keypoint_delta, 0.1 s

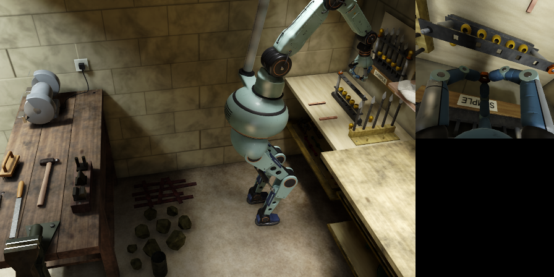R 845 1057 1873, 15 99 3, 2 -4 100, 19, tips 0 -18 132, 15 8 132, -15 8 132. Base. Camera 1963, 0 62 79, 100 0 0

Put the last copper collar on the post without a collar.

R495499443499500523494500493t500503498i494497496m506497496
